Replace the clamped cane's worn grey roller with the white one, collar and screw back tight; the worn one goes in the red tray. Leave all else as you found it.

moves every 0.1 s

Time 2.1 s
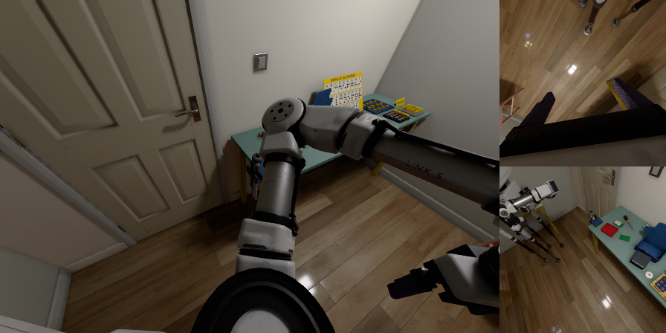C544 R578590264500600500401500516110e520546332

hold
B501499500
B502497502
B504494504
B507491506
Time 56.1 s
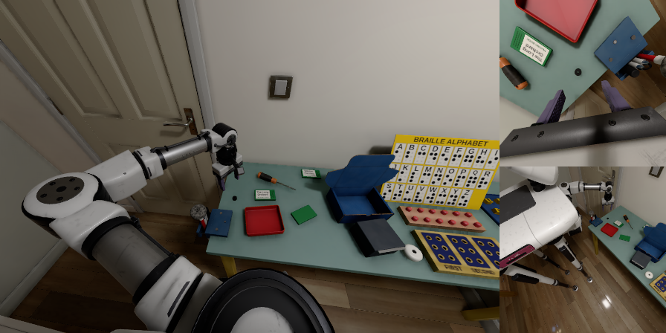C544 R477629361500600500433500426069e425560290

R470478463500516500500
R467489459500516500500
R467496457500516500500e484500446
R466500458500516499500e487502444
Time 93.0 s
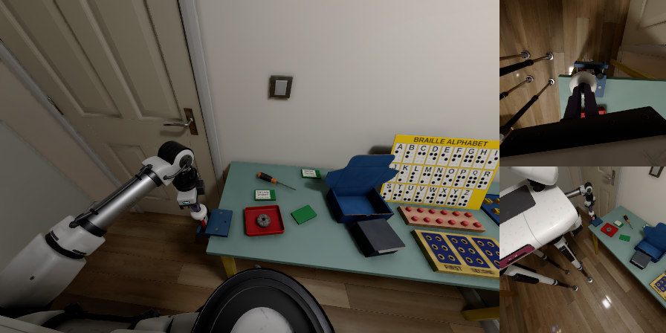C544 R453625329499600500493500600008e413578250

R503502501500559499500e500507501
R503502501499559498500
R503502500499559499500e500504502
R503502500499559499500
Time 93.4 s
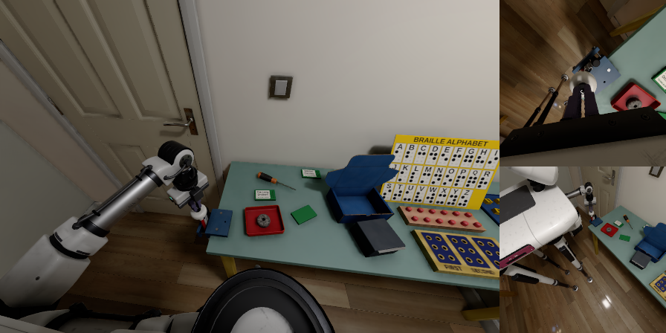C544 R453625329499600500568501573008e413580251

R503502500500559499500e501505502
R502502500500559499500
R502502500499555499500
R502502500499536499500
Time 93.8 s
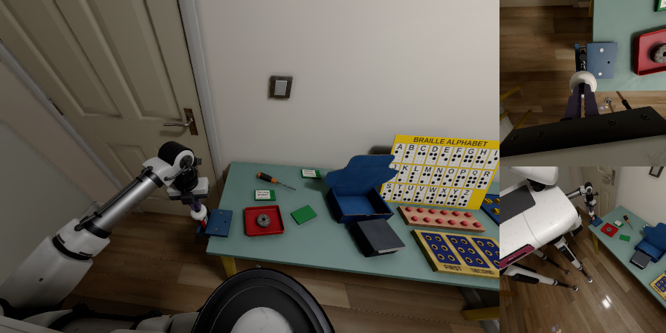C544 R453625329499600500600501501008e413583251

hold
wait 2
R502502500500500499510
R502502500500499499508
R502502500499497499500e500497501
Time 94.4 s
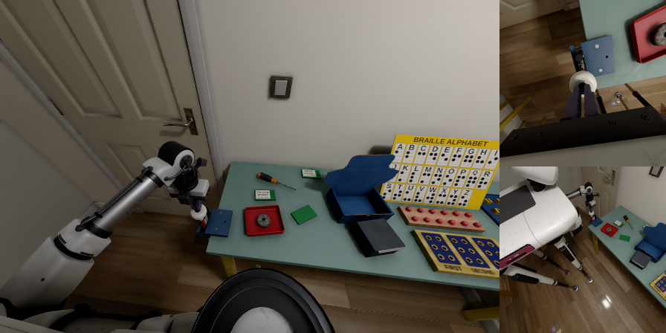C544 R453625329499600501599501489008e413583251

R502502500499492499500
R501501500500474499500
R500499500500455500500e499497497
R499498500500444500500
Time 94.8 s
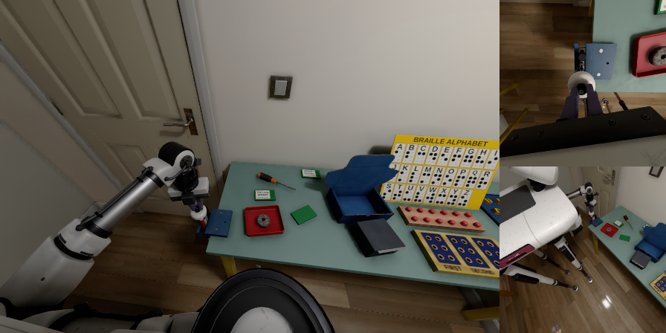C544 R453626329500600500597500523016e413582251

R500498500500442501500e499493498
R500499500500442500500
R500499500500442500500e500492499
R499499500500442500500
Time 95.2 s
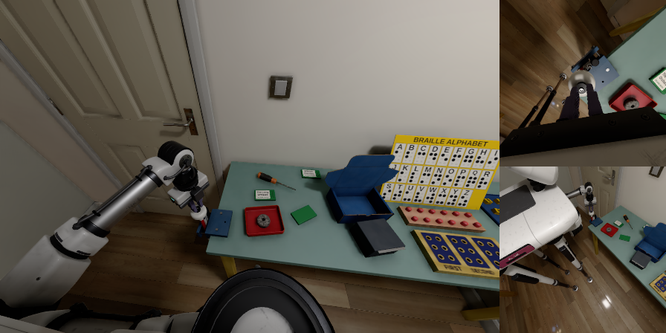C544 R453625329500600500549500587016e413580251

R500500499500442501500
R500500500500442501500e499495500
R500500500500443500500e501491501
R500500500500443500500
